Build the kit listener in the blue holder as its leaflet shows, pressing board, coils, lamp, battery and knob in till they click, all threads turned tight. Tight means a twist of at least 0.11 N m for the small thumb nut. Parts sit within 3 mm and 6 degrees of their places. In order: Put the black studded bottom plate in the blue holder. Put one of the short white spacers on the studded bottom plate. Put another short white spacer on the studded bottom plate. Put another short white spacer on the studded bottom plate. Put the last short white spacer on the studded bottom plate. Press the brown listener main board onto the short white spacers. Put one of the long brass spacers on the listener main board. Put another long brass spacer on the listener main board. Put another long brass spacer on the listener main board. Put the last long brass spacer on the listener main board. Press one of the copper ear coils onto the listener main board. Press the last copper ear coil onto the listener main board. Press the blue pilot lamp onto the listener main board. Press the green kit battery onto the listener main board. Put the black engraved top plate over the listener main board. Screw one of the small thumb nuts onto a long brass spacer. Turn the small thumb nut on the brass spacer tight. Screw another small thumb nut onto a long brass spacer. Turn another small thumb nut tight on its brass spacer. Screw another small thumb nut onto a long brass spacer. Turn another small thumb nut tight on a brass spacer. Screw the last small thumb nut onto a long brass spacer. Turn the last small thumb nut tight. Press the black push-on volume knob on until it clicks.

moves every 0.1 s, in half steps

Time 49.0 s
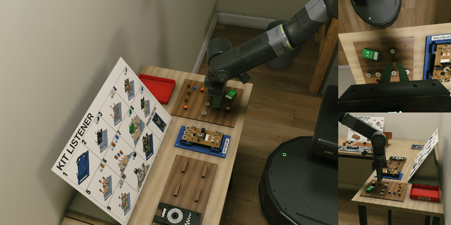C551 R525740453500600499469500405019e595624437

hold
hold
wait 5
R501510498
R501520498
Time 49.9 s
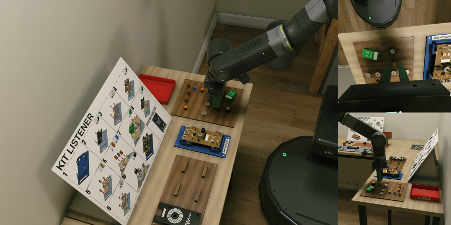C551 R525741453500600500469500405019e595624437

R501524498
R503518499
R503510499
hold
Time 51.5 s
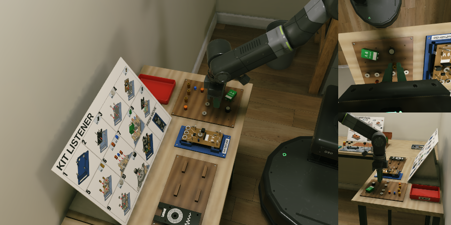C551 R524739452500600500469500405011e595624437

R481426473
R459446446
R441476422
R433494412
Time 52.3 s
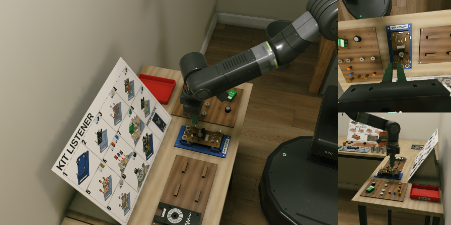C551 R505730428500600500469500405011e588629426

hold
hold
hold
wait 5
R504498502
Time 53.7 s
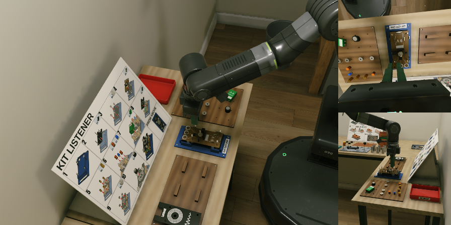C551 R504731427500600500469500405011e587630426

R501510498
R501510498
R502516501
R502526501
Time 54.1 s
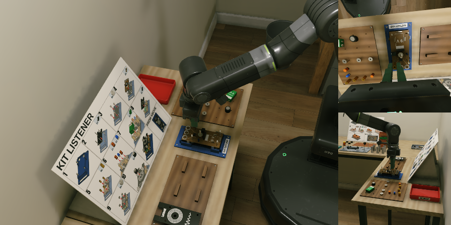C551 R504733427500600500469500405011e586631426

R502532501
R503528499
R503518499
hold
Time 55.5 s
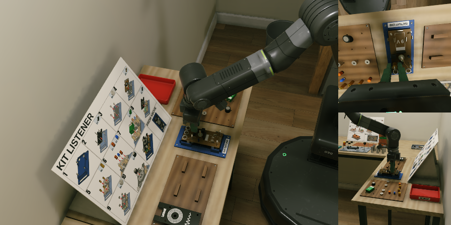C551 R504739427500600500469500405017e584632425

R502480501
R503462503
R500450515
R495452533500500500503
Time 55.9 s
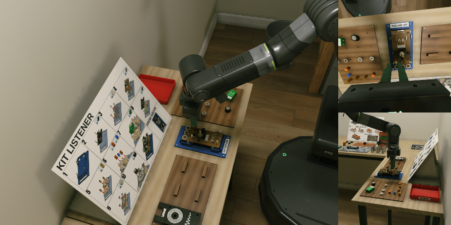C551 R504731429500600500469500405017e586630426

R489472563
R485500589
R481514603
R481516605
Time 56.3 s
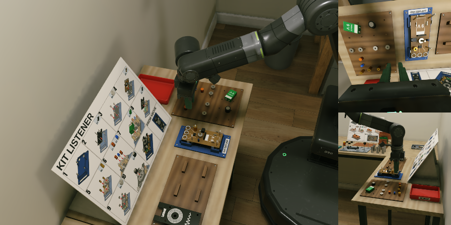C551 R500731448500600500469500405020e583632434

R483522599
R486532587
R492538555
R497536523
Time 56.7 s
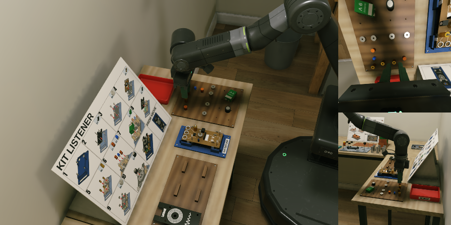C551 R497739464500600499469500405020e577637442

R500522504
hold
hold
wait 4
R501498498
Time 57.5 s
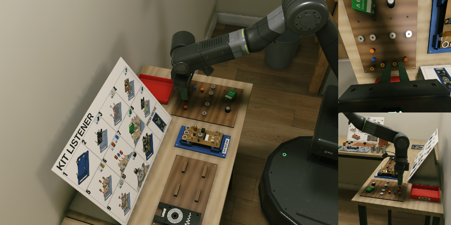C551 R497741464500600500469500405020e576638443

hold
hold
hold
R503510499
R503522499
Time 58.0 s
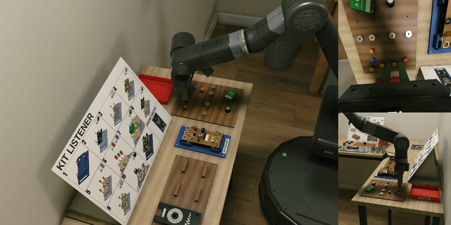C551 R497742464500600500469500405020e576638442

R502524501
R502518501
hold
hold
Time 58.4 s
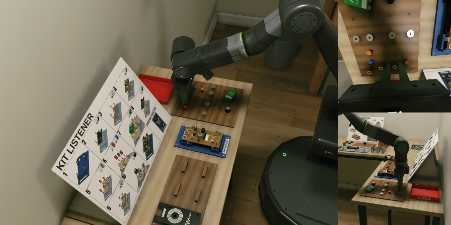C551 R497746464500600500469500405020e574640443

R503498499500500500480
hold
hold
hold
hold
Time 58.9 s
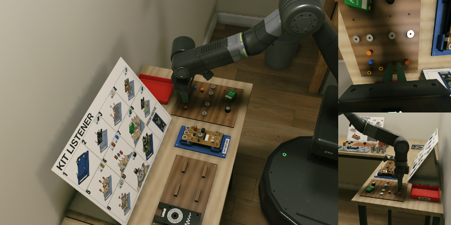C551 R497746464500600500469500405011e574640443

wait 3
R502478501
R502456496
R503432482
R505426461
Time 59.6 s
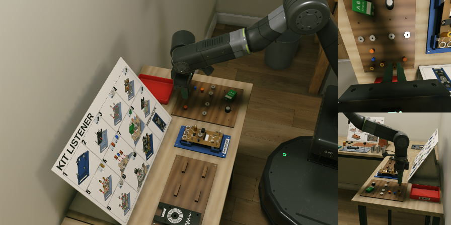C551 R497737463500600500469500405011e578637442

R508446428
R510476398
R511494383
R512498382
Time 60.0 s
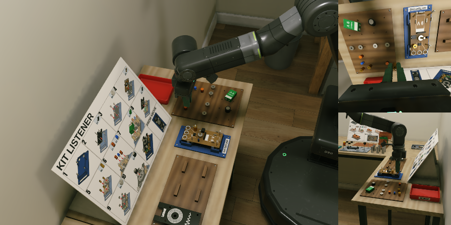C551 R499730443500600500469500405011e583632432

R512498386
R512500392
R511500416
R508498445
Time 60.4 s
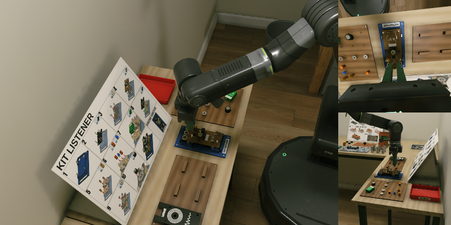C551 R501730420500600500469501405011e585632423

R504498474
hold
hold
hold
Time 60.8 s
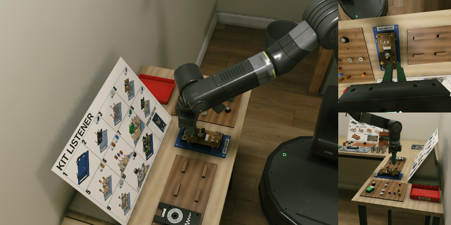C551 R501730417500600500469500405011e585632421

hold
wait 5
R502504501
R502508501
R502510501
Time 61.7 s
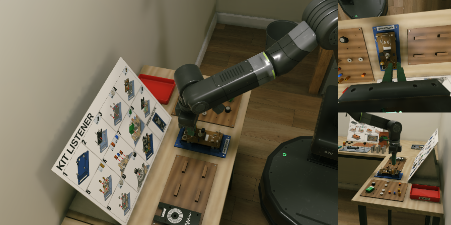C551 R501731417500600500469500405011e585632421

R502512501
R502522501
R502528501
R502528501
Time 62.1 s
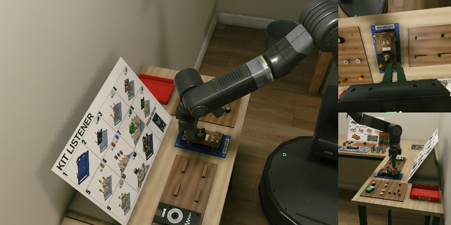C551 R501735417500600500469500405011e583634421

R504524502
R502514501
hold
hold
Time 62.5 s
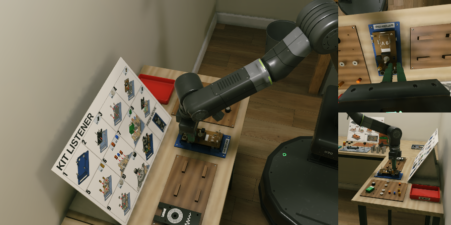C551 R501739417500600500469500405011e582635421

R503498499499500502510
R503498499499500502507
hold
hold
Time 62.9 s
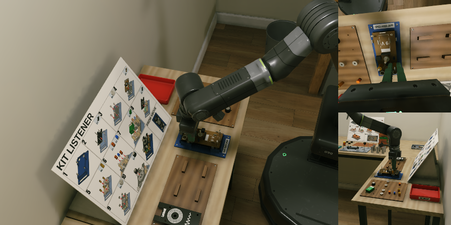C551 R501739417500600500469500405020e582635421

hold
hold
hold
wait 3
R502482501
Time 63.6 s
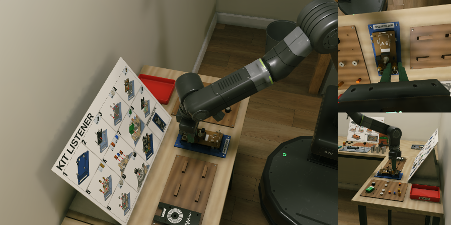C551 R501739417500600500469500405018e582635421

R501464503
R502450512
R502450527
R501468555
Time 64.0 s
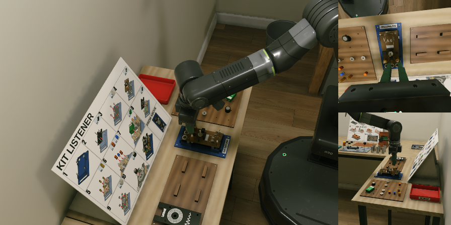C551 R501729421499600500469499405018e585632423

R501492581
R501504598
R499508601
R499508603
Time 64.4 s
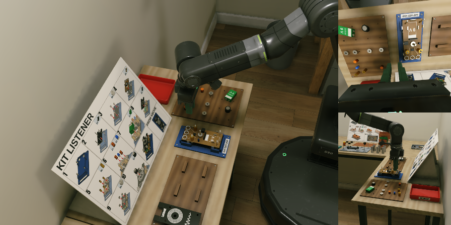C551 R501731442500600499469499405018e584631431

R499508603
R500510604
R499512601
R499518591
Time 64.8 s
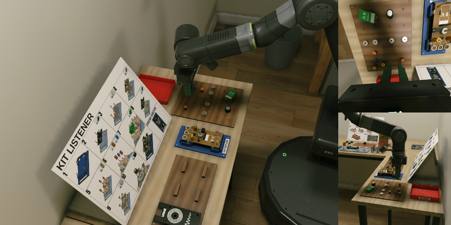C551 R500733462500600499469499405018e581634441

R501528576
R500534548
R501532520
R503520503
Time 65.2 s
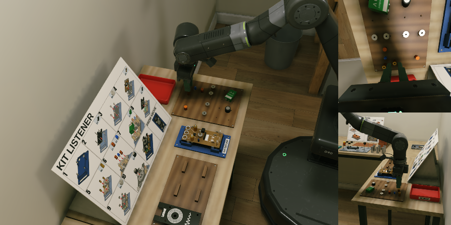C551 R500740473500600499469499405018e578637447

hold
hold
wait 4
R501500498
hold
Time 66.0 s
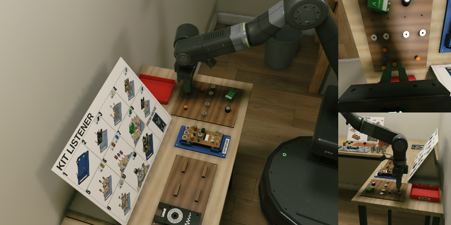C551 R500741473500600500469500405018e577637447

R501498498
hold
hold
R502510501
R502522501
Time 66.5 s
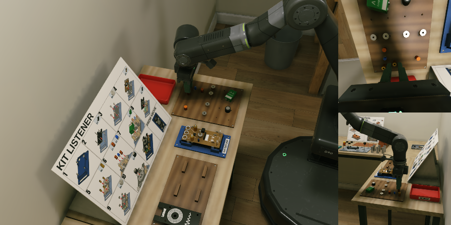C551 R500742473500600500469500405018e577638447

R500524500
R501518498
R503510499
hold
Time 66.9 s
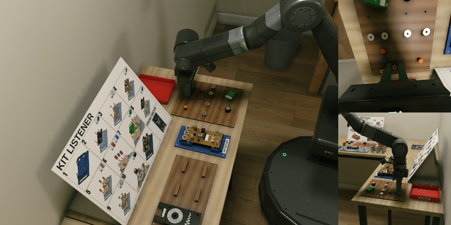C551 R500746473500600500469500405018e575639447

hold
R503498499500500500482
hold
hold
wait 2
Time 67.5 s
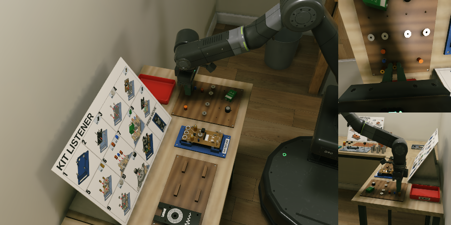C551 R500746473500600500469499405011e575639447

hold
R500498500
hold
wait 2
R503480499
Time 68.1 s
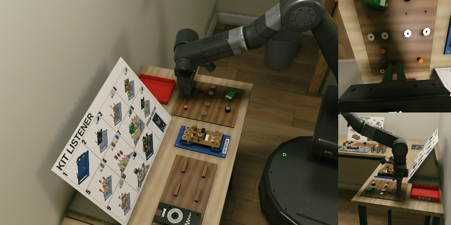C551 R500745473500600500469500405011e575639447

R503456497
R509434484
R516426467
R530446439
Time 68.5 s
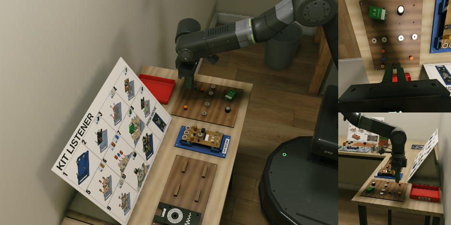C551 R502732468499600500469500405011e581634445

R543474412
R549492397
R550498395
R550498395
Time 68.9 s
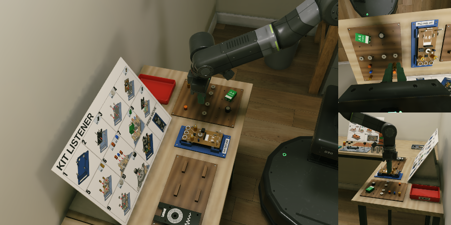C551 R512730446500600500469500405011e591626435

R551498398
R548498399
R546500404
R537498426
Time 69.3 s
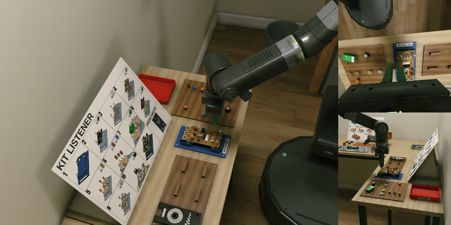C551 R522730425500600500469500405011e600622427

R524498452
R513498475
hold
hold
hold
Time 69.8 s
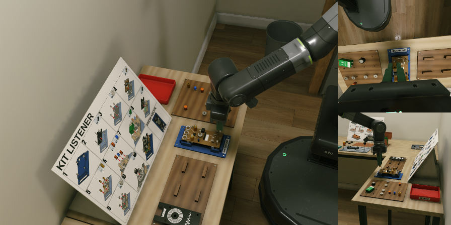C551 R524730420500600500469500405011e602621425

hold
R504504502
R504510502
R502512501
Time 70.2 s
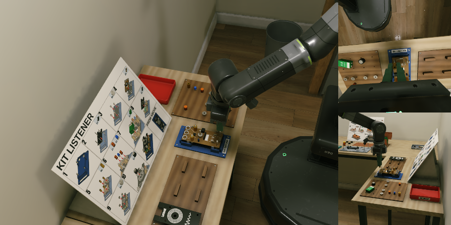C551 R524732420500600500469500405011e602621425

R502514501
R502522501
R502528501
R502528501
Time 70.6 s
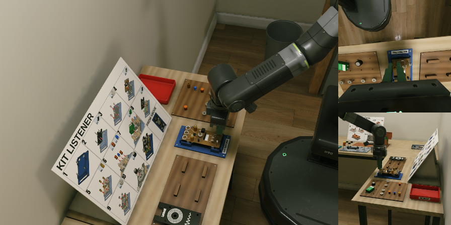C551 R524737420500600500469500405011e599623424

R503524499
R503514499
hold
hold
R502498501500500500510
